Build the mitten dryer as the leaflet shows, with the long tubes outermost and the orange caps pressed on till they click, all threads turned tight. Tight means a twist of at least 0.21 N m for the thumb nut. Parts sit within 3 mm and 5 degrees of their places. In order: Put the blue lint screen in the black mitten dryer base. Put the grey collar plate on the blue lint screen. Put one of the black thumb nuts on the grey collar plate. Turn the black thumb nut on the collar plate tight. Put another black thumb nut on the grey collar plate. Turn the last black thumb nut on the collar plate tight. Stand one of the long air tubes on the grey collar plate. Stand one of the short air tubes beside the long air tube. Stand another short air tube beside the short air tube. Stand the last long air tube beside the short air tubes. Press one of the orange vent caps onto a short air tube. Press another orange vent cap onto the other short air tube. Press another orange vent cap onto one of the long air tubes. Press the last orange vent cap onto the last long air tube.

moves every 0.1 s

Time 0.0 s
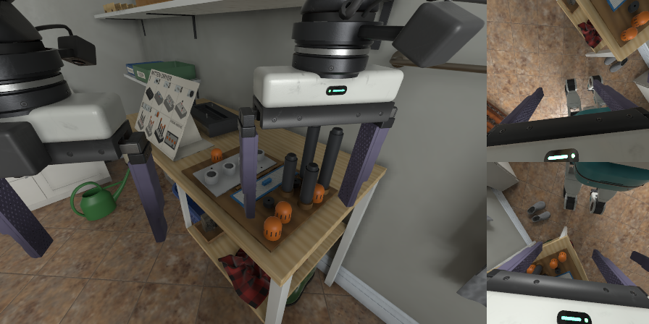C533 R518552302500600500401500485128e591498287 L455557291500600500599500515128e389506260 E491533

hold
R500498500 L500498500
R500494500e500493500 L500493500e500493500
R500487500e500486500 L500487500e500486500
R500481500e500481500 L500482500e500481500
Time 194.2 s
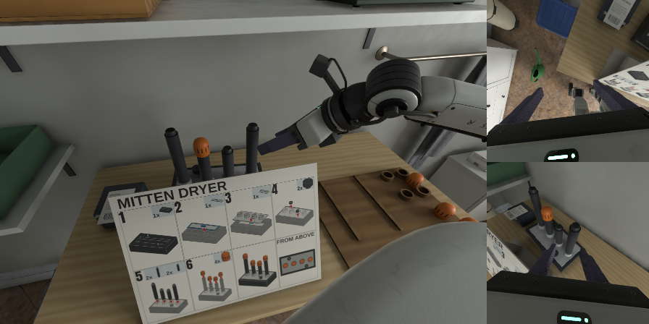C542 R518578352449571549569500573061e620540294 L402576261500600500573500568128e374520192 E468542

R550517515499502499500
R550518516e515515460
R549518516500502499500e511516463
R549518516e508512467
R549519516500502500500e505508472
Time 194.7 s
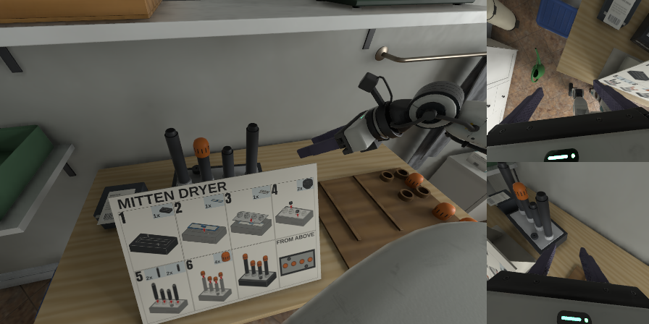C542 R545588361450571549571500571061e627549273 L402577261500600500573500568128e374521192 E468542

R549520516500502500500e503508477
R548519516500503499500e502507482
R549519515500503499500e501506486
R549519515501503500500e500507488
R550519514501504500500e500506489
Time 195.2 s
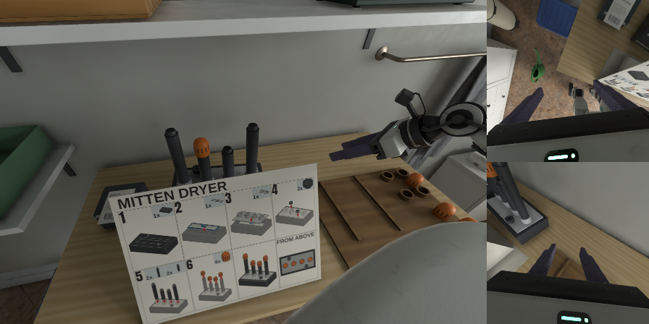C542 R571599369452571552574500567061e628553263 L402577261500600500573500568128e374521192 E468542

R550519512500505500500e499508492
R550519510500505500500
R551519508501506500500
R552519506501507500500e498509493
R552518505501508500500e498509494
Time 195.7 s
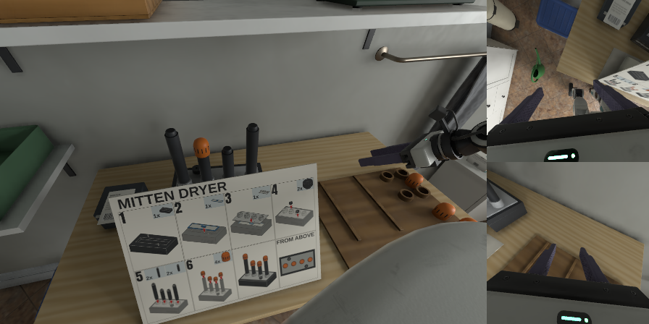C542 R599609373457570558581501559061e628557260 L402577261500600500573500568128e374521192 E468542

R552518502501510500500e498509493
R553517498501511500500e497511490
R553516493502513500500
R553516489502514500500
R552515486502515500500
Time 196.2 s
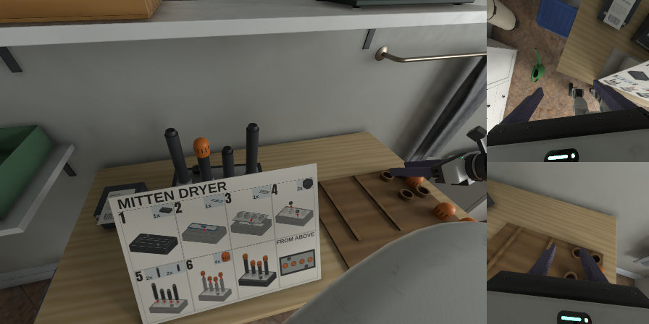C542 R625617371469568567591500542061e626563254 L402577261500600500573500568128e374521192 E468542

R552514485502516501500
R550514484502516501500e494512484
R546514486502515500500
R533515495502511500500
R519515504501507499500
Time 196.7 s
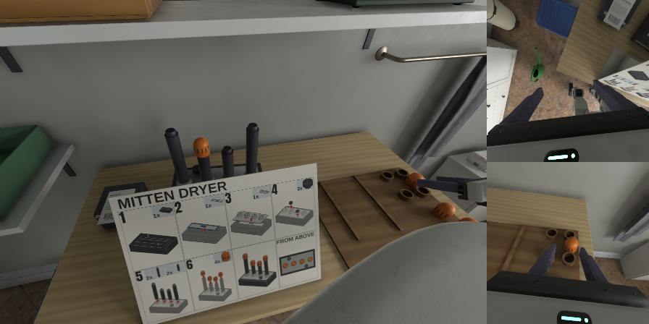C542 R651626364488564576599501515061e623568248 L402577261500600500573500568128e374521192 E468542

R508511508
R502505506
hold
hold
hold
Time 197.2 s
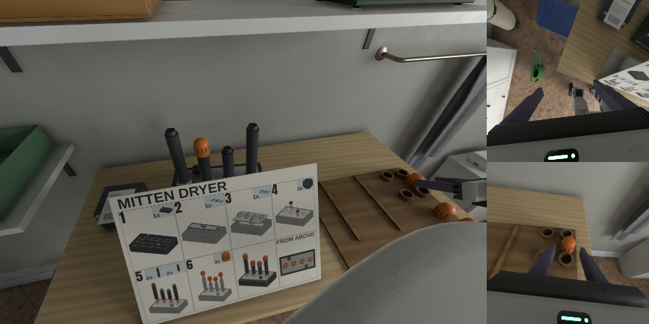C542 R652628366490564576599500514061e623569251 L402577261500600500573500568128e374521192 E468542

R499505505
R499509511
R499511515
R499511515
R498511514
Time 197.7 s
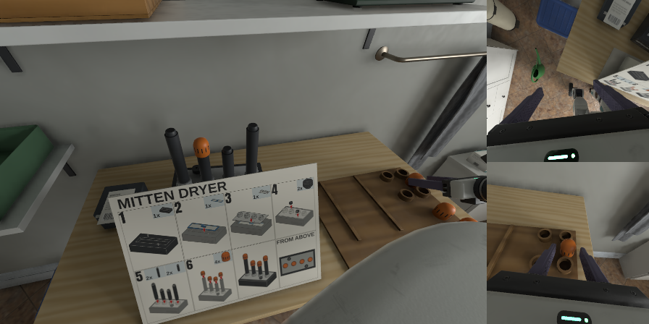C542 R651633373490564576599500514061e622571257 L402577261500600500573500568128e374521192 E468542

R498511513
R499510512
R499508510
R499505505
hold
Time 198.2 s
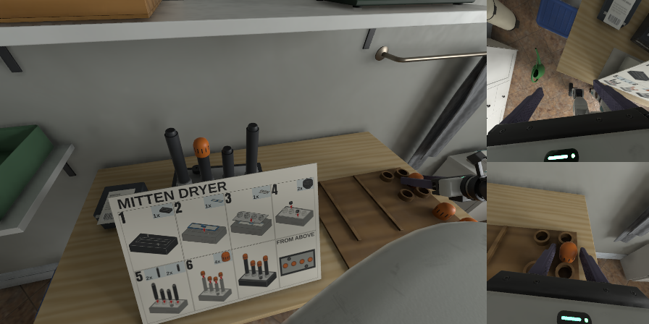C542 R650637378490564576599500514061e621574264 L402577261500600500573500568128e374521192 E468542

hold
R500500500500500500460
R500500500500500501460
R500500500500500501460
hold
hold
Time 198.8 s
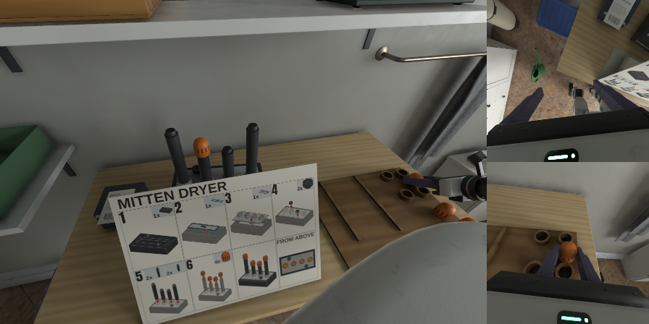C542 R651637378489564576599500514041e621574264 L402577261500600500573500568128e374521192 E468542

R500500500500500499460
R500498500500500499490
R500491500500500500490
R498482500500500500490
R491477499498499500500e507485490
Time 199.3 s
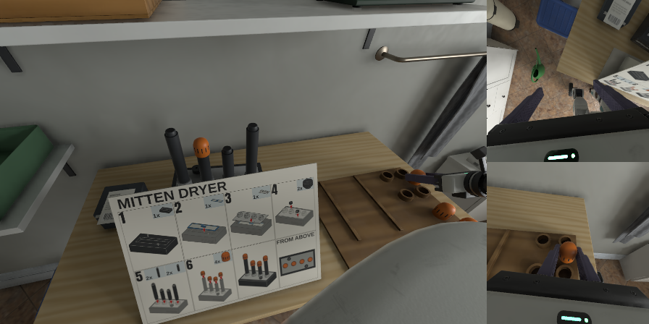C542 R650632377490565575599499514041e622571262 L402577261500600500573500568128e374521192 E468542

R482475497496498500500e509480490
R469474496493497499500e511472490
R459474494491495499500
R454475494490495499500
R454475494490495499500
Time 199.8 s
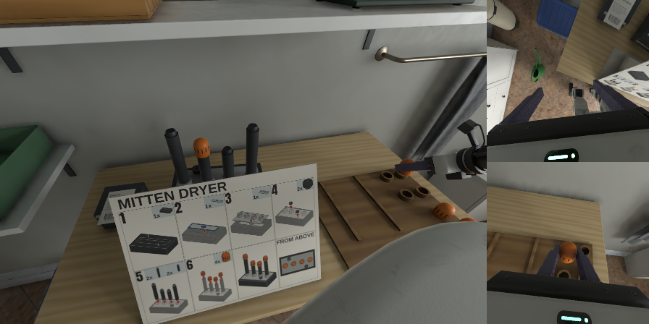C542 R633619375487574566598500520041e628556258 L402577261500600500573500568128e374521192 E468542

R453475493491495498500e505476503
R453476492492495498500e502485505
R452478492493496499500e501489506
R451480492495497500500
R450484491496498500500
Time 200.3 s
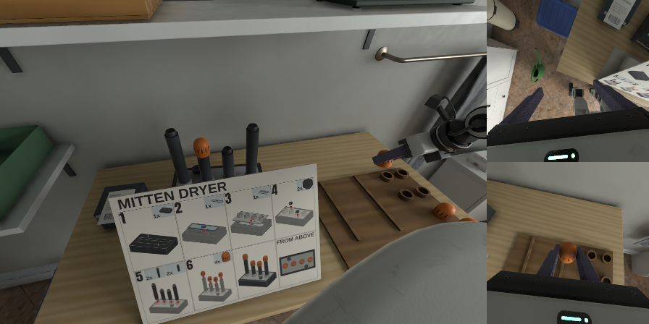C542 R607607371485583554596500527041e629546260 L402577261500600500573500568128e374521192 E468542

R450484491497498500500e500494509
R450485490e499498511
R450486490498499500500e499497514
R449487490e498495519
R449488490e497497521
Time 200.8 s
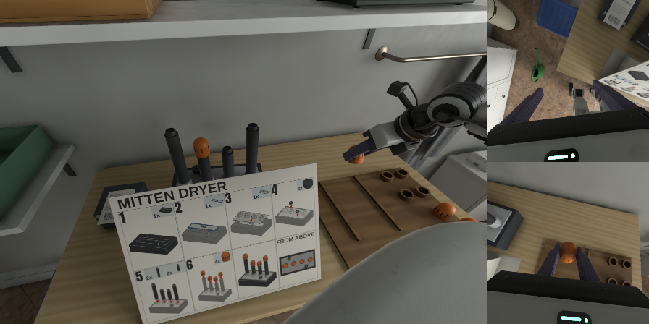C542 R577598365485585550596500529041e629543268 L402577261500600500573500568128e374521192 E468542

R449490489e495498525
R448490489501500501500e493496529
R448491489502501501500e491495532
R449491489e487496537
R449491489501501501500
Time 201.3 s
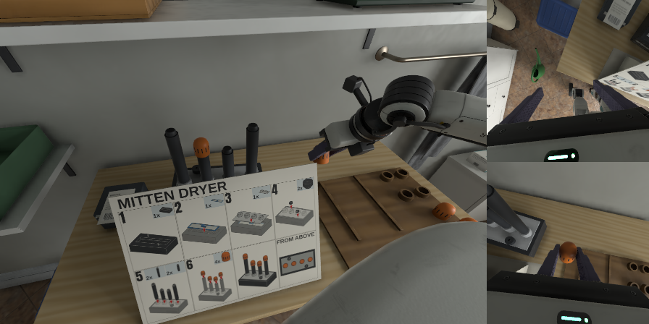C542 R549593359485584553596500527041e625541284 L402577261500600500573500568128e374521192 E468542

R448492490502501501500
R448492490503501501500
R448492490502501501500
R449492490502501501500
R448492491503501501500
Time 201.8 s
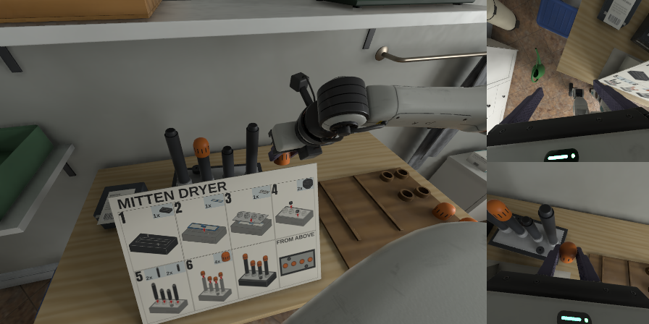C542 R523589354486581556597499525041e608536311 L402577261500600500573500568128e374520192 E468542

R448492493504502502500e447489542
R448492495504502502500e442488537
R447491498505502502500e439489531
R449491503506503502500
R460492517509504502500
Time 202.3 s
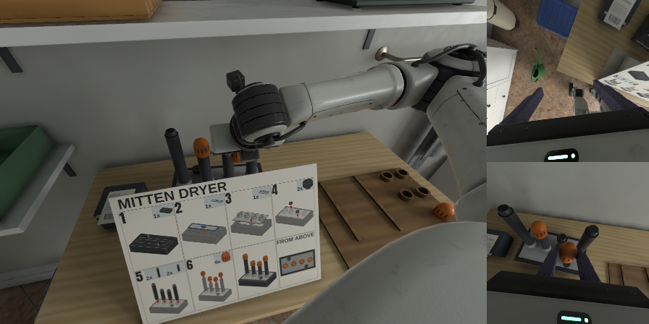C542 R493584354487574565598500520041e577531330 L402577261500600500573500568128e374521192 E468542

R472493530511505502500
R486498531510504502500
R495503524508503502500
R499505513
R500505505502500501500
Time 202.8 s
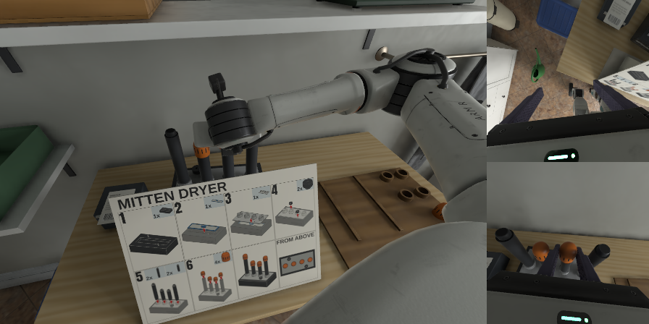C542 R487584366489565575599500514041e567533332 L402577261500600500573500568128e374521192 E468542

R501503501501500500500
R501501500
hold
hold
R501503500
R501506500e500500500
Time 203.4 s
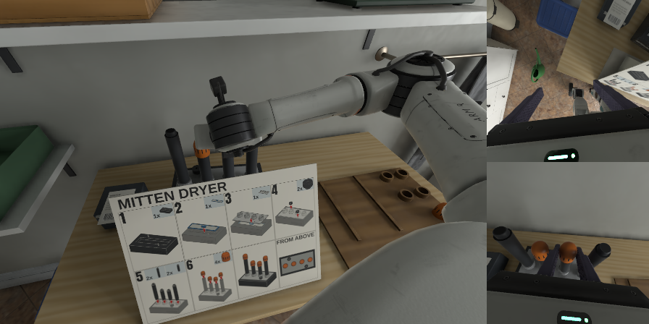C542 R487586366489564576599500514041e567534333 L402577261500600500573500568128e374521192 E468542

R501509500e500499500
R500509500e498502500
R500510500
R500511500
R500512500
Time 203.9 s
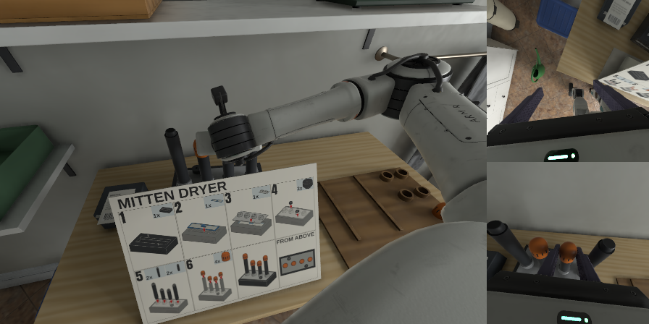C542 R487589366489563577599500513041e566535333 L402577261500600500573500568128e374521192 E468542

R500516500
R501517500
hold
hold
R500509499
R500501499
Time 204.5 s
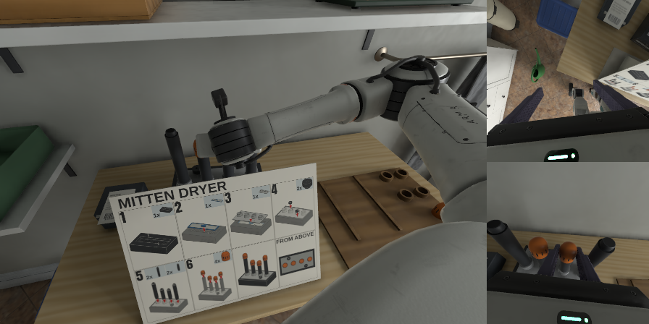C542 R487589367489562578599501513041e566536333 L402577261500600500573500568128e374521193 E468542

R500494500
R500487500
R500486499499500500500
R500492499
hold
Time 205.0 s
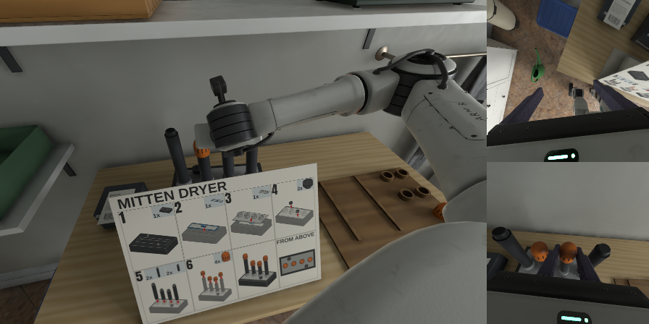C542 R487585366490564576599500514041e567533332 L402577261500600500573500568128e374521192 E468542

R500499499
hold
hold
hold
R500505499
R500510499
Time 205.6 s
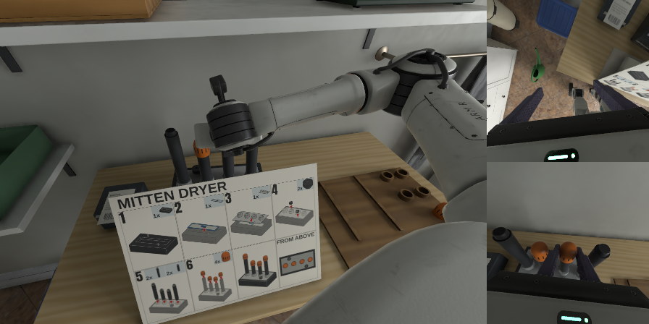C542 R487585366490564576599500514041e567533332 L402577261500600500573500568128e374521192 E468542

R500513499
R500511499499500500520
R500507499
hold
hold
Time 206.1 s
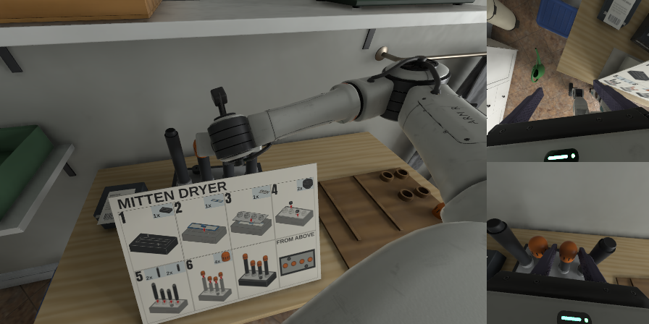C542 R487590366490564576599500514061e566536333 L402577261500600500573500568128e374521192 E468542

R500498499
R501492493e500493500
R503487485e500490500
R508484478498501500500
R515485475496503499500
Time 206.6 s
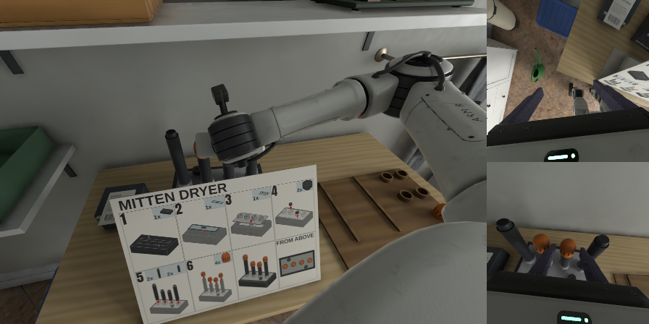C542 R488587361489565575599500514061e567534332 L402578261500600500573500568128e374521192 E468542

R531492476492506499500
R546499480489509499500
R555505492490513499500
R557509503492516499500
R556512510493518500500
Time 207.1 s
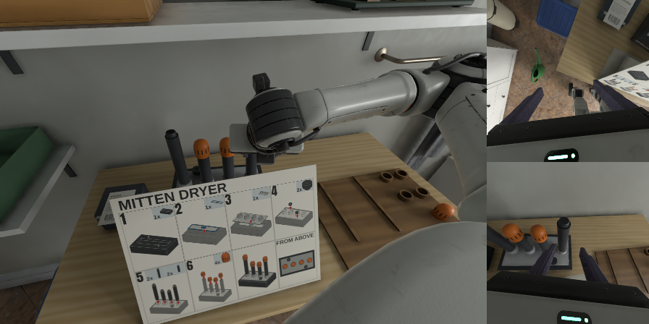C542 R509585352501575566600500498061e583534328 L402578261500600500573500568128e374521192 E468542

R555512513494519501500
R555512515495519501500
R554512516496519500500
R552513516496519500500
R551513516497519501500
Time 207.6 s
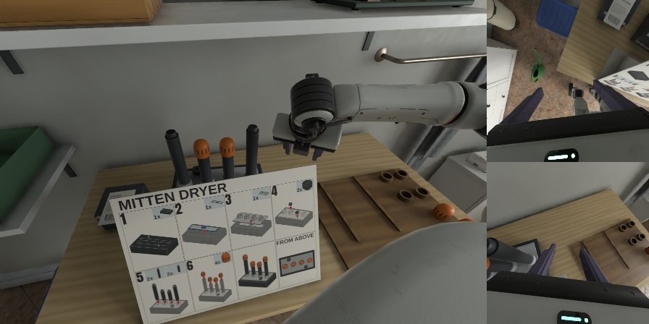C542 R542593361523582552592500460061e601537317 L402578261500600500573500568128e374521192 E468542

R550513514499518500500
R549513511500518500500
R547513509501519499500
R545513507502519498500
R543514504502519498500
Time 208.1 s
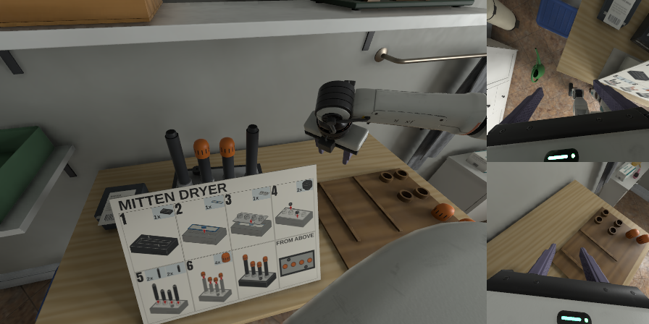C542 R568600366540582541572500431061e610539308 L402578261500600500573500568128e374521192 E468542

R541514503502518497500
R540513501503518496500
R538513499503518495500
R537513497503518495500
R536513496503518495500
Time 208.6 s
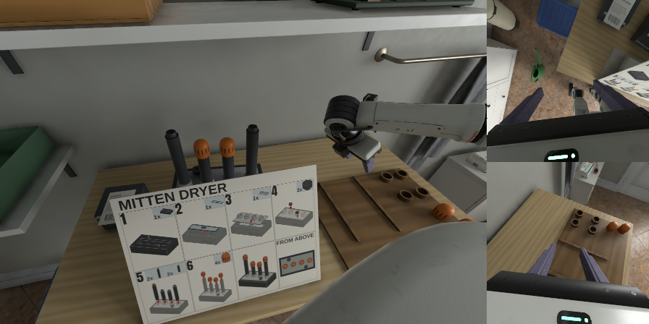C542 R590607366557577528544500410061e612540306 L402578261500600500573500568128e374521192 E468542

R535513495503518494500
R533513494502517493500
R532513493501517492500
R532513491501517492500
R531513490501517492500
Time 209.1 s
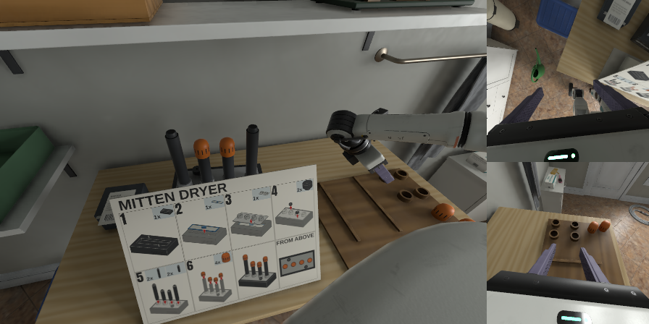C542 R607614363572569511515499401061e610542308 L402578261500600500573500568128e374521192 E468542

R530513490501516492500
R529513490500516492500e491504510
R529512490500517492500e488504512
R528511491500517492500
R528512489498516492500
